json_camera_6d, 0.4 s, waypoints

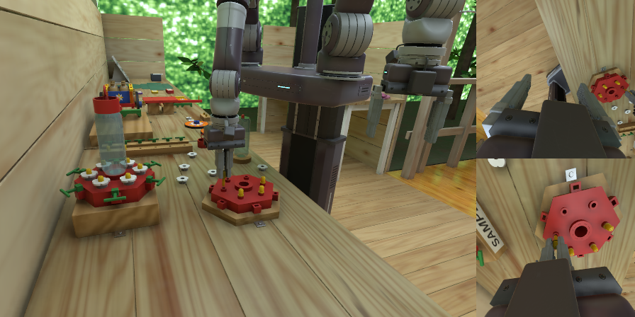R -38 36 741, -4 93 37, 94 -9 32, 10. L 308 -49 537, -4 93 36, -98 -11 18, 94. Base. Camera 405, 4 -93 -37
{"right": {"position": [-0.038, 0.036, 0.741], "rotation": [-0.334, -0.357, 0.872, 0.942, -0.092, 0.323], "gripper": 0.010}, "left": {"position": [0.308, -0.049, 0.537], "rotation": [-0.210, 0.341, -0.916, -0.977, -0.113, 0.181], "gripper": 0.094}, "base": [0.000, 0.000, 0.000]}

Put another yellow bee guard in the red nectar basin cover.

{"right": {"position": [-0.037, 0.040, 0.740], "rotation": [-0.334, -0.356, 0.873, 0.942, -0.091, 0.324], "gripper": 0.000}, "left": {"position": [0.308, -0.049, 0.537], "rotation": [-0.210, 0.341, -0.916, -0.977, -0.112, 0.182], "gripper": 0.094}, "base": [0.001, 0.000, 0.000]}
